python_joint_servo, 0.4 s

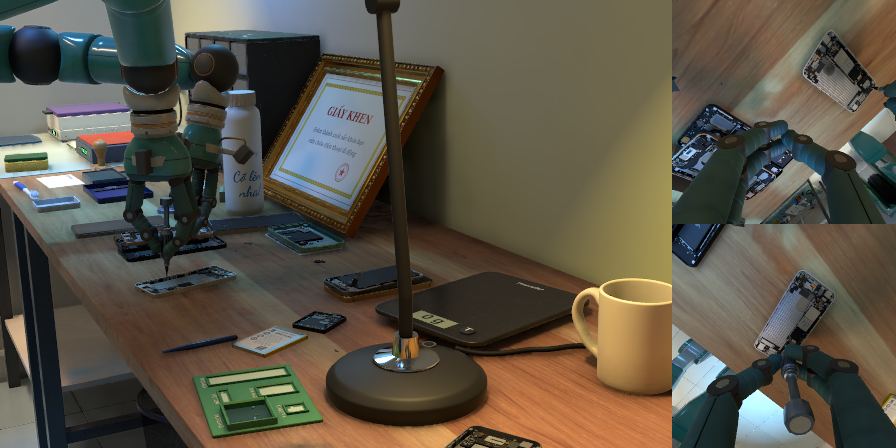R joints 133 49 -113 103 107 -59 114, 491 -79 67, 1 0 -100, 75 -66 0, 3, tips 0 -9 145, 12 9 146, -12 13 146. L joints 107 35 -73 59 -77 93 -91, 563 49 56, -29 -12 -95, -70 -65 29, 0, tips 0 6 145, 12 -4 146, -12 -3 146. Torso joints 382. Base. Camera 172 -1256 391, 43 87 -25, 90 -45 -2
right.servo_j([2.329, 0.858, -1.971, 1.795, 1.867, -1.033, 1.982])
right.gripper.move(0.003)
right.move_thumb(0.000, -0.009, 0.145)
right.move_index(0.012, 0.009, 0.146)
right.move_middle(-0.012, 0.013, 0.146)
left.servo_j([1.861, 0.610, -1.278, 1.038, -1.348, 1.616, -1.581])
left.gripper.move(0.000)
left.move_thumb(0.000, 0.006, 0.145)
left.move_index(0.012, -0.004, 0.146)
left.move_middle(-0.012, -0.003, 0.146)
torso.move(0.382)
base.move(0.000, 0.000, 0.000)

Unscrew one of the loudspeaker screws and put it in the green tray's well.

right.servo_j([2.379, 0.839, -2.042, 1.790, 1.913, -0.984, 2.620])
right.gripper.move(0.000)
right.move_thumb(0.000, 0.012, 0.134)
right.move_index(0.012, -0.002, 0.141)
right.move_middle(-0.012, -0.010, 0.135)
left.servo_j([1.866, 0.613, -1.276, 1.043, -1.347, 1.619, -1.577])
left.move_thumb(0.000, 0.004, 0.144)
left.move_index(0.012, -0.002, 0.145)
left.move_middle(-0.012, -0.002, 0.146)
torso.move(0.381)
